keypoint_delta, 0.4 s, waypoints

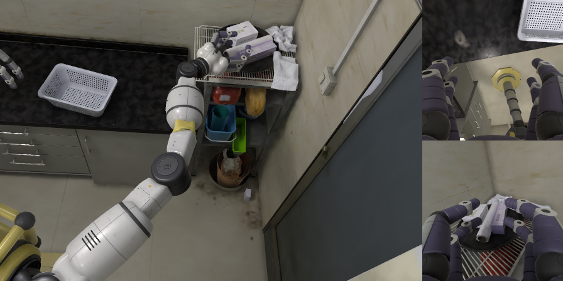R 266 1152 1284, 69 9 72, 69 18 -70, 64, tips 29 -45 234, 29 45 234, -29 45 234, -29 -45 234. L -806 1253 1082, 0 100 0, 98 0 -19, 202, tips 29 117 235, 29 -117 235, -29 -117 235, -29 117 235. Camera 1553, 10 83 54, 99 -12 0

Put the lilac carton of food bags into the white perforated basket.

R500502518496502504504496498t500500500i500501500m500500500r500500500 L499500500501499500501501500
